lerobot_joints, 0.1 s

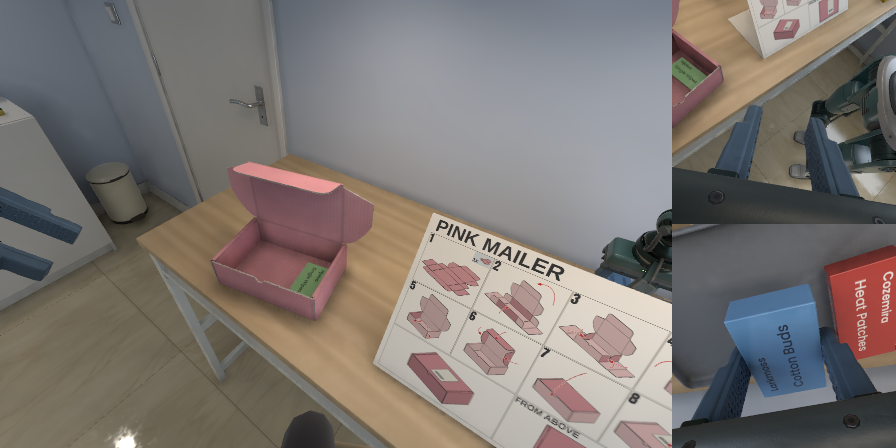R joints 84 73 -110 69 -91 53 -144, 474 -596 71, 21 -15 -97, 59 81 0, 54. L joints 89 86 -68 118 -41 79 -54, 336 240 377, 0 -75 -67, -100 0 0, 36. Torso joints 498. Base. Head -4 40. Camera 114 -6 576, 76 -5 -64, -7 -100 0
{"right_j1.pos": 83.7, "right_j2.pos": 72.6, "right_j3.pos": -109.9, "right_j4.pos": 68.7, "right_j5.pos": -91.5, "right_j6.pos": 52.6, "right_j7.pos": -144.3, "right_grip.pos": 49, "left_j1.pos": 88.8, "left_j2.pos": 86.1, "left_j3.pos": -68.4, "left_j4.pos": 118.4, "left_j5.pos": -40.8, "left_j6.pos": 79.2, "left_j7.pos": -53.7, "left_grip.pos": 33, "t1.pos": 498.4, "forward.pos": 0.0, "left.pos": 0.0, "turn_left.pos": 0.0, "pan.pos": -4.1, "tilt.pos": 40.1}

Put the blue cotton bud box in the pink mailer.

{"right_j1.pos": 91.0, "right_j2.pos": 75.0, "right_j3.pos": -106.4, "right_j4.pos": 74.4, "right_j5.pos": -94.6, "right_j6.pos": 62.9, "right_j7.pos": -142.5, "right_grip.pos": 47, "left_j1.pos": 88.8, "left_j2.pos": 86.1, "left_j3.pos": -68.4, "left_j4.pos": 118.4, "left_j5.pos": -40.8, "left_j6.pos": 79.3, "left_j7.pos": -53.8, "left_grip.pos": 33, "t1.pos": 498.5, "forward.pos": 0.0, "left.pos": 0.1, "turn_left.pos": 0.0, "pan.pos": -4.1, "tilt.pos": 40.0}
